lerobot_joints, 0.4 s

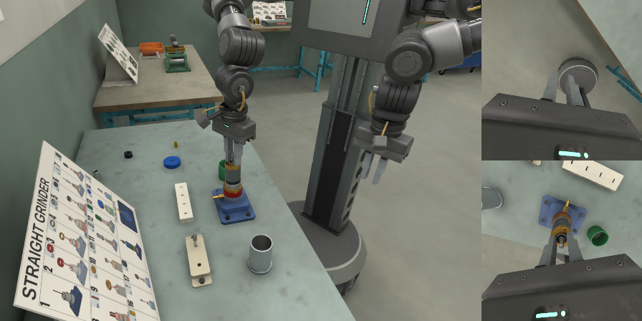R joints 89 -8 -116 58 -67 12 -22, 584 -7 165, 0 0 -100, 0 -100 0, 21. L joints 98 43 -122 122 -65 -9 -15, 422 298 181, 0 0 -100, -1 -100 0, 17. Torso joints 861. Base. Camera 1064 463 607, -61 -56 -55, -69 73 2
{"right_j1.pos": 89.3, "right_j2.pos": -7.6, "right_j3.pos": -115.6, "right_j4.pos": 58.0, "right_j5.pos": -67.5, "right_j6.pos": 12.4, "right_j7.pos": -22.0, "right_grip.pos": 19, "left_j1.pos": 97.8, "left_j2.pos": 43.1, "left_j3.pos": -121.5, "left_j4.pos": 121.9, "left_j5.pos": -64.5, "left_j6.pos": -8.6, "left_j7.pos": -15.4, "left_grip.pos": 16, "t1.pos": 860.8, "forward.pos": 0.0, "left.pos": 0.0, "turn_left.pos": 0.0}

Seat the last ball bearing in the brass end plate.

{"right_j1.pos": 89.3, "right_j2.pos": -7.8, "right_j3.pos": -115.7, "right_j4.pos": 57.6, "right_j5.pos": -67.4, "right_j6.pos": 12.6, "right_j7.pos": -22.1, "right_grip.pos": 33, "left_j1.pos": 97.8, "left_j2.pos": 43.1, "left_j3.pos": -121.5, "left_j4.pos": 121.9, "left_j5.pos": -64.5, "left_j6.pos": -8.6, "left_j7.pos": -15.4, "left_grip.pos": 16, "t1.pos": 860.8, "forward.pos": 0.0, "left.pos": 0.0, "turn_left.pos": 0.0}
